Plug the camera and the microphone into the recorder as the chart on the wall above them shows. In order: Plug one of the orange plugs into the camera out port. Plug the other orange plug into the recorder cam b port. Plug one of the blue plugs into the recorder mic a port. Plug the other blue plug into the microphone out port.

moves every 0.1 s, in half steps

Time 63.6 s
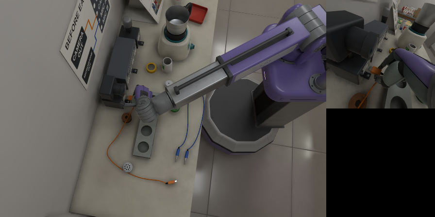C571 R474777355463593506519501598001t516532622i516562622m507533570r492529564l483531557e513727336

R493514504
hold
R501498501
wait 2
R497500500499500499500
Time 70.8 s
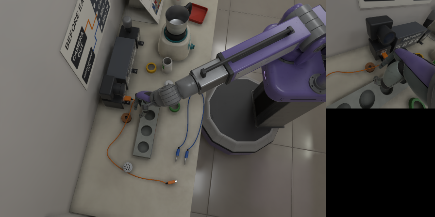C571 R481768336473586456444523580011t515526622i515569623m506536587r491531578l482532570e535718348

R517498474492462500500
R518500473493464501500
R518500473493462501500
R517500472493462501500
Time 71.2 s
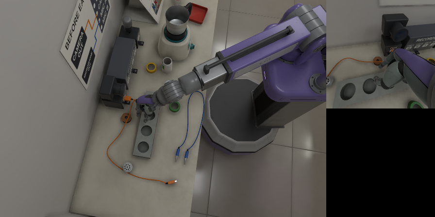C571 R485768330485583447425525561011t515526622i515568623m506536587r491531578l482532570e538718352

R515500470492462500500
R517502469493462501500
R515502470493462501500
R515502470494462503500
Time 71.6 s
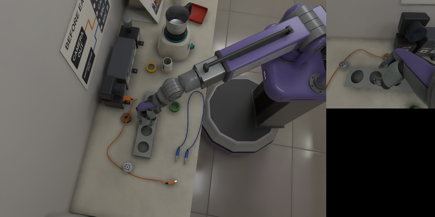C571 R488769323499581441411526537011t515526622i515569623m506536587r491531578l482532570e538719355

R513500470494462503500
R514500469494462503500
R513502467494462503500
R513504467496462504500
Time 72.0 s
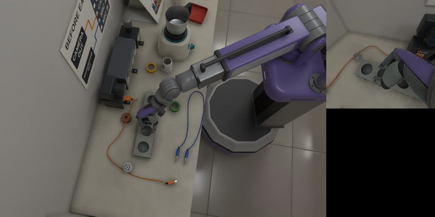C571 R491769316513579441404524512011t515526622i515569623m506536587r491531578l482532570e536721355

R513504467496462504500
R510502476497470503500
R506500489
R503498500497496500500
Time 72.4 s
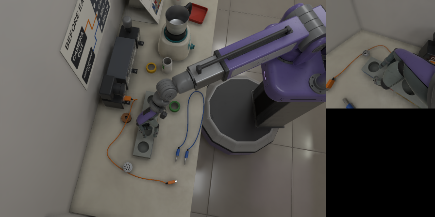C571 R493770311521579443403522495011t515526622i515569623m506536587r491531578l482532570e533722355

R503498503
hold
hold
R504502487500484500500
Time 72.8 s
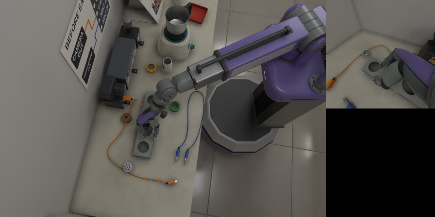C571 R493770311522579442403522494011t515526622i515569623m506536587r491531578l482532570e533723355

R510506473499470501500
R513506467497462503500
R514504469496462504500
R514504469496462507500
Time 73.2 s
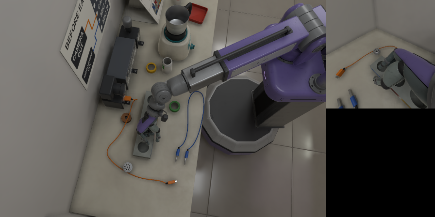C571 R496772304534578448407520468011t515526622i515569623m506536587r491531578l482532570e528725353

R515504467496462507500
R517504469496462504500
R517506469496464504500
R517506469496464507500
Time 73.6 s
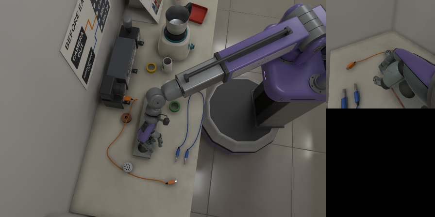C571 R499773298544579457418515444011t515526622i515569623m506536587r491531578l482532570e522727348

R517504469496462507500
R517504469497462506500
R515504470497464506500
R517504469496464507500
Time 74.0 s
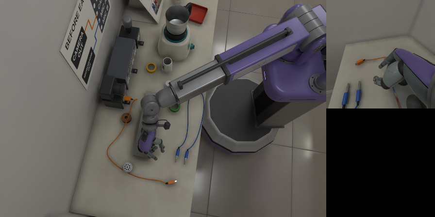C571 R503775291550581468435510424011t515526622i515569623m506536587r491531578l482532570e517729342

R517504469496464507500
R517504469496462507500
R517504469497464508500
R517504469497464508500
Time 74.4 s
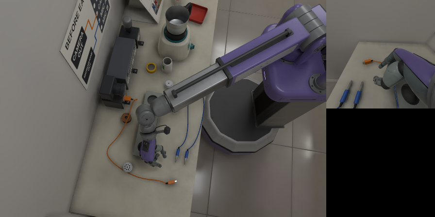C571 R506776285552583480457505410011t515526622i515569623m506536587r491531578l482532570e512731334

R517504469497464508500
R517504469497464508500
R517504469499464510500
R517504469499462510500
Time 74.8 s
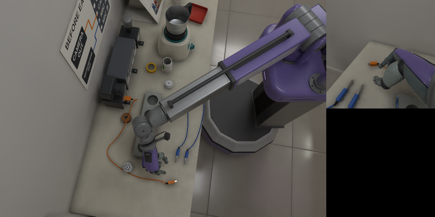C571 R509777279550586491479502402011t515526622i515569623m506536587r491531578l482532570e508731324

R517504469499464510500
R517504469497464511500
R517504469497464511500
R515502473499468510500
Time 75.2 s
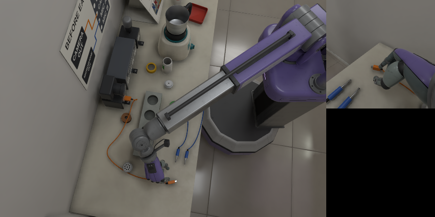C571 R512779272543590503508500400011t515526622i515569623m506536587r491531578l482532570e506732313

R514502477499472507500
R511500486500480506500
R507500490499486504500
R504498496
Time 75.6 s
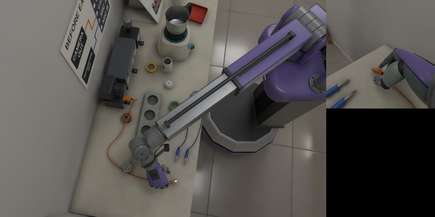C571 R514780269539592508521500402011t515526622i515569623m506536587r491531578l482532570e506731306

hold
hold
R507502484500498500500
R513506467501496501500
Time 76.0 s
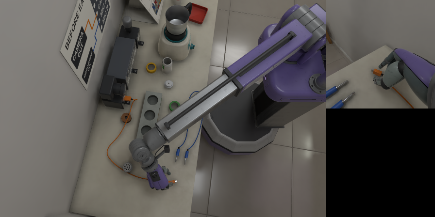C571 R515780266539592509523500403011t515526622i515569623m506536587r491531578l482532570e506732304

R511510466
R508514477499498501500
R506518491
R503520497
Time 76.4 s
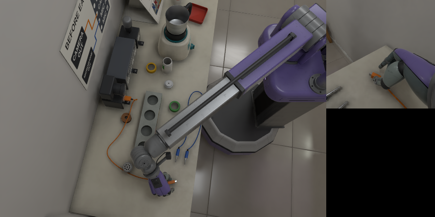C571 R516784262538592509524500403011t515526622i515568623m506536587r491531578l482532570e507734299

R503514497
R504502493
R506494489
R504492487
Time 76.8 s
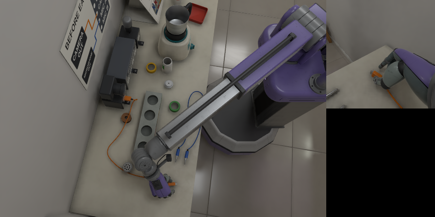C571 R516785260538592509524500403011t515526622i515569623m506536587r491531578l482532570e507736298

R504492487
R504494487
R506496486
R506498486
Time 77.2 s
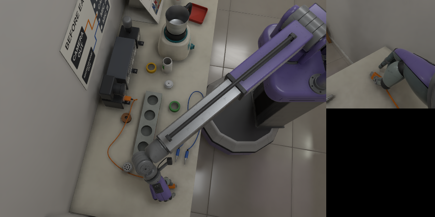C571 R517785257538592509524500403011t515526622i515569623m506536587r491531578l482532570e507735295

R507500487
R506502489
R504504490
R504504490
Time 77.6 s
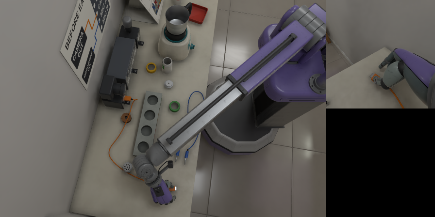C571 R518785254538592509524500403012t515525622i515568623m506536587r491531578l482532570e508736292

R504504493
R503502497t499501499i499501500
R501496504t499500499i500503500
R499488513
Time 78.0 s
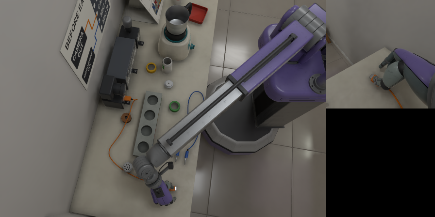C571 R518785254538592510524500403013t515525622i515570623m506536587r491531578l482532570e508736291

R493486530t499499500
R487488541
R487492541
R492494531
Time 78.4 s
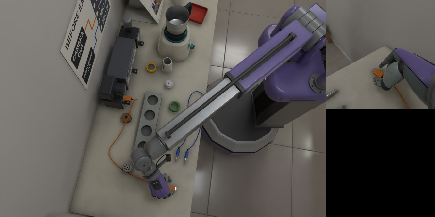C571 R515783261538592509524500403014t515524622i515571623m506536587r491531578l482532570e507734297

R497496517
hold
hold
R500498500500506500500
R499500499500514500500
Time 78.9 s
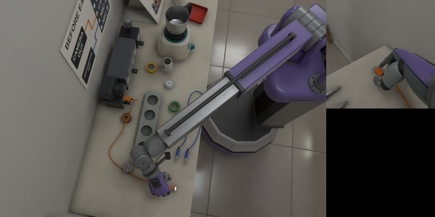C571 R515783262538592509522500403014t515524622i515571623m506536587r491531578l482532570e506734299

R497502497500520500500
R497502497500522500500
R497502494500522500500
R497500494500522500500
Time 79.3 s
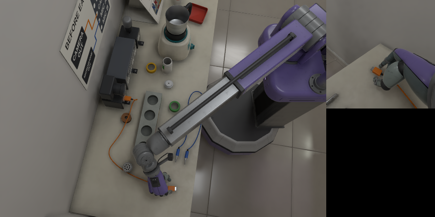C571 R514784261539592503508500400014t515524622i515571623m506536587r491531578l482532570e509735302

R499500496500520500500
R499502499499518501500
R500508500
R500514500500504500500
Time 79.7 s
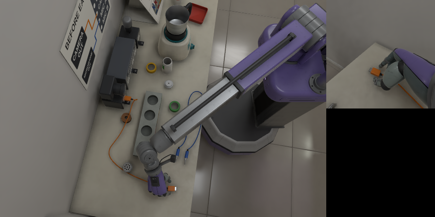C571 R514785260539592498496500400014t515524622i515571623m506536587r491531578l482532570e511736304

R501518501
R501518501
hold
R501502501
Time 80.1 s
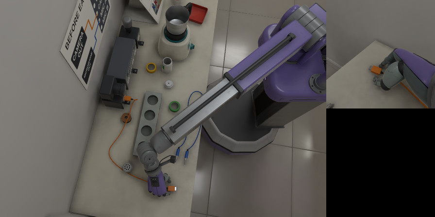C571 R514788259540592499495501400014t515524622i515571623m506536587r491531578l482532570e511739303

hold
Rt500503500i500493499
Rt499504500i500491499
Ri500494499
Rt499504500i500498500
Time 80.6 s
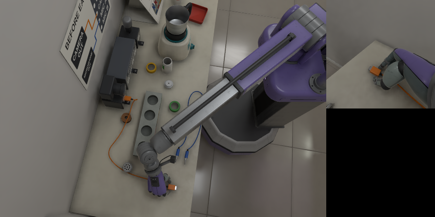C571 R513788259540592499495501400009t516525622i516563622m506536587r491531578l482532570e511739303

Rt499504500i500499500
Rt499505500i500500501
Rt499505500i500497500
R501502501499500501500t499506500i501495499
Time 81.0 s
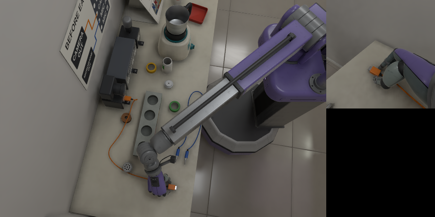C571 R513788259539592499495501400007t516527622i516562622m506536587r491531578l482532570e511738303

Rt499506500
Rt499505499i500498500
Rt500513496i501490498m500499497r500499497l501500498
R503504500t501521492i503482495m500498496r500499496l501499496
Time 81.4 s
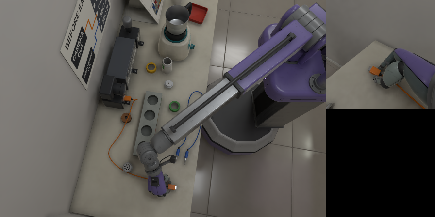C571 R513788260539592499495501400004t517529622i516560622m506535585r491531577l482532569e511738303

Rt501522491i504479493m500498496r500499496l502499496
Rt501524491i504479493m501498496r500499496l502500496
Rm501498496r500499496l502500496
Rm500499496r500499496l501499496
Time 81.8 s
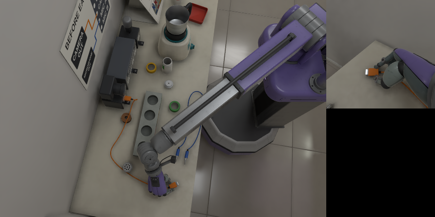C571 R514788259539592499495501400000t515529622i530555621m507533580r491530573l484531563e512738303

Rt504524491i491482492m500499496r500499496l500499496
Rt506524491i491481492m500499496r500499496l500500497
Rt507524491m500499496r500499496l500500497
Ri504480493m500499496r500499496
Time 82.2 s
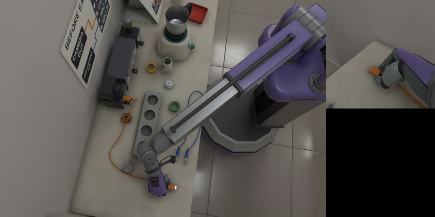C571 R513789259539592499495501400001t517530622i516560622m507532575r492528568l483530558e511738303

Rm500500496r500500496l500501498
hold
Rt502522491i503478492m500501498r500500497
R503498503
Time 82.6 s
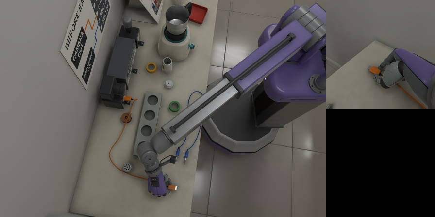C571 R513789259539592499495500400001t518530622i516560622m507532571r492528565l483531556e511739303

R503482503t502522492i503479493m500501498r500501497
R500464503500502500500
R490452507499510496500t501516495i501484495m500500499
R480450511496520493500t501511497i497489497r500500498
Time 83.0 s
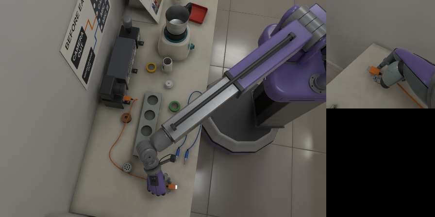C571 R512782260541591496491500400002t518530622i518560622m507533570r492529564l483532556e511734304

R469446517496528490500
R465444519494532489500i501490498
R460440520493536487500
R460440520493536487500
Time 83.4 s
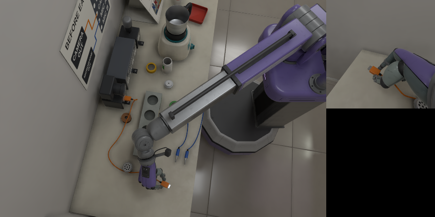C571 R506772262545588484471498404002t518529622i516560622m507533570r492529564l483532556e509727312

R462440521494536489500t501514496i501490497
R463442523496536490500t501513496
R466444526496538490500t500512496
R466448528494538489500t500513496i502487497r500500499
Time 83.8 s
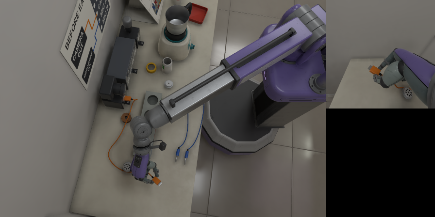C571 R497759267545583467444498417002t518530622i516561622m507533570r492529564l483532556e508718320

R469452531494536489500t500511497i502489497
R472458534496536490500
R473462538496538493500
R476466541496538493500t501513496i501489497
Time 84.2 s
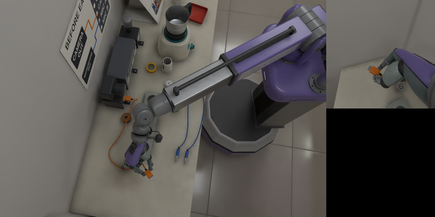C571 R490750274540579453424500435002t517529623i516560622m507533570r492529564l483532556e511712329

R482472544496536493500
R483478548499536493500t500512496i501490497
R486482554499538493500
R488486555500538494500t501514496i502487497
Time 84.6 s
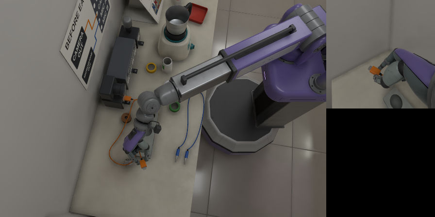C571 R486746283531576442409504458002t517530622i516561622m507533570r492529564l483532556e516709337

R492492557500538494500t501515495i502484496
R492498559500538494500t501517494i503482495
R495502562500538494500t501520493i503481494
R497506565501538493500t502523491i503480493
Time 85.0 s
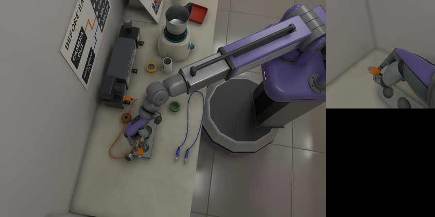C571 R484746295517574435402509484002t517529622i516560622m507533570r492529564l483532556e524708345

R500510568503538494500t502524491
R500512568503538494500i504479493
R502514572503538494500t502523491
R502514569503536494500
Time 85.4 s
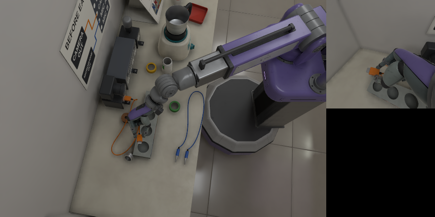C571 R483749309503574433401513511000t514530622i524558622m507533570r492529564l483532556e532709352

R500510545503524497500t504523491i497479492
R501504516t509523491i496479491
Rt511520493i495482493
Rt509514496i496488496
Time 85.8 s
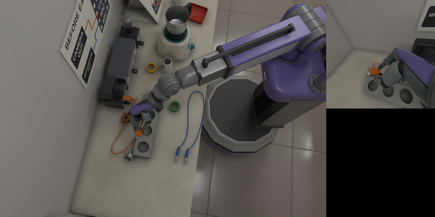C571 R483750313498575434403514518001t516530622i518560622m507533570r492529564l483532556e535710354

Rt504512496i499491497
R501500513501504499500t501512496
R502506538503516497500
R503514562504530496500t500511497
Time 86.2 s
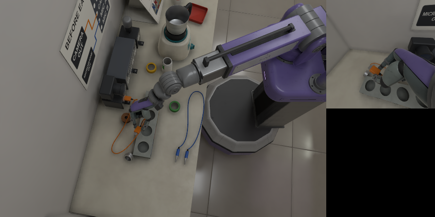C571 R483751317495576435404515525002t519530622i516561622m507533570r492529564l483532556e536710355

R505518575504536496500
R503520576504538496500t500514496i502486497
R503520576506540494500t500516495i503484496
R502520575506540494500t500518494i503482495
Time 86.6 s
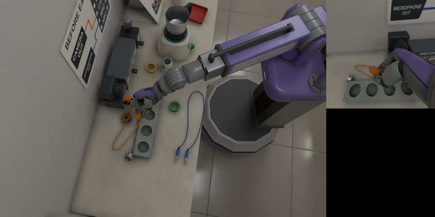C571 R483756333481578441415517551001t519530623i517560622m507533570r492529564l483532556e541712360

R500518574507538496500t500520492i503481493
R500518574507538496500t501523491i503479493
R500520574508540494500
R499520572508540494500i504478492
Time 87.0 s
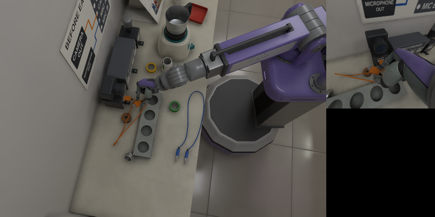C571 R483760348469582451433517572001t518530622i517560622m507533570r492529564l483532556e543714363

R499520572508538494500t501523491
R500520571510538493500
R499520569511538494500
R499518566511538494500
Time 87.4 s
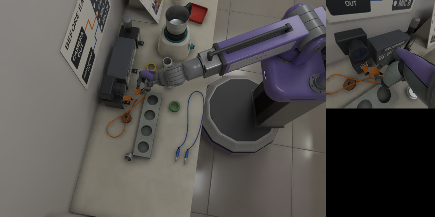C571 R482765363461586466455514588001t515530622i520560622m507533570r492529564l483532556e541717365

R500518568513536493500t505522491i500478492
R500520568511538491500
R499520566511538491500
R499520564513538490500
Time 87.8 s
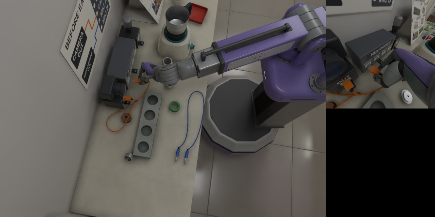C571 R482769377459590483480509598001t518531622i517561622m507533570r492529564l483532556e536719366

R499520564513536490500
R499520561513534490500
R499520552511530491500
R495520540508522494500
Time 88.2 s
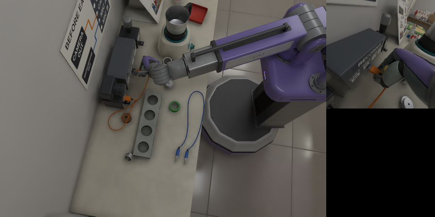C571 R482773388463593499503502600001t519531622i516561622m507533570r492529564l483532556e528723368

R490524521504512496500t501520493i503478493
R490524510t500514495i502485495
R494514503t499510497i501490498
hold
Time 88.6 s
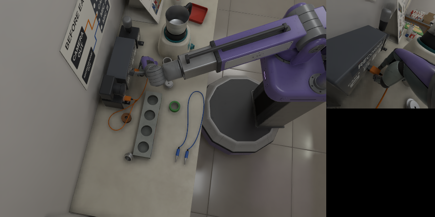C571 R480777390464593501506501600002t518530622i516561622m507533570r492529564l483532556e524727368

Ri502489497
hold
hold
hold
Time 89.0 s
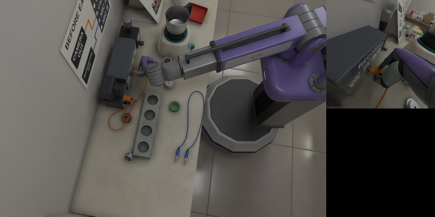C571 R480777390464593501506501600002t518530622i516561622m507533570r492529564l483532556e524727368

R500498503501500499500
R497498503503500497500
R496498501503500494500
R497498500503500494500
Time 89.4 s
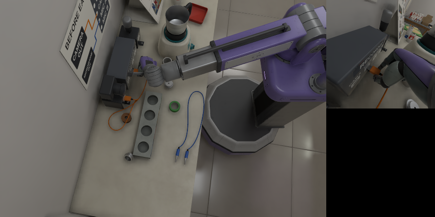C571 R479777390467594503506499600002t517530622i516561622m507533570r492529564l483532556e522727368

R497498500503500494500
R499498501504500496500
R499498501503500497500
hold
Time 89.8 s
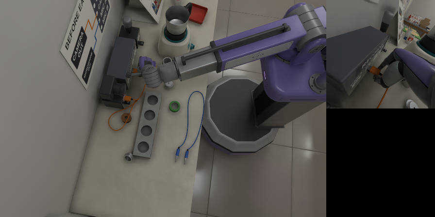C571 R479777390469595505506497600002t517530622i516561622m507533570r492529564l483532556e520728367

hold
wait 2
R501498501497502500500
R501498501497504500500
R501500501497504500500
